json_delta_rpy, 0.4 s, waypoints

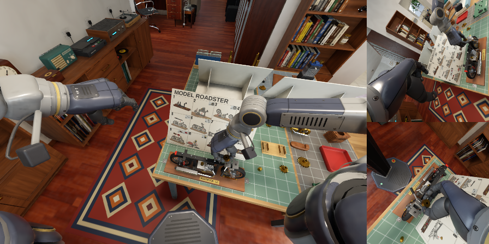R 311 -184 190, -14 -41 -90, 19 88 -43, 16, tips 14 31 124, 24 62 125, 7 63 125, -10 42 57, -22 42 51. L 364 142 410, 36 -9 -93, -38 90 -23, 38, tips 15 -11 124, 15 -83 125, 6 -44 74, -10 -40 66, -22 -39 59. Base. Head -5 52. Camera 96 5 704, 61 -6 -79, -9 -100 1

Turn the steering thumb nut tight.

{"right": {"position": {"x": 0.2, "y": 0.2, "z": -0.2}, "rotation": {"roll": -0.3, "pitch": -16.3, "yaw": -34.9}, "grip": 0.01, "thumb": {"thumb_x": 3.3, "thumb_y": 19.1, "thumb_z": -6.0}, "index": {"index_x": -2.1, "index_y": -10.5, "index_z": -3.7}, "middle": {"middle_x": -0.9, "middle_y": -7.8, "middle_z": -2.8}, "ring": {"ring_x": 0.0, "ring_y": 1.0, "ring_z": -1.0}, "little": {"little_x": 0.3, "little_y": 0.0, "little_z": -0.2}}, "left": {"position": {"x": 0.2, "y": -0.1, "z": 0.2}, "grip": 0.40, "thumb": {"thumb_x": 0.0, "thumb_y": 0.4, "thumb_z": -0.1}, "index": {"index_x": -0.1, "index_y": -0.1, "index_z": 0.0}, "middle": {"middle_x": 0.0, "middle_y": 0.0, "middle_z": 0.1}, "ring": {"ring_x": 0.0, "ring_y": 0.0, "ring_z": 0.1}, "little": {"little_x": 0.3, "little_y": 0.0, "little_z": 0.1}}}
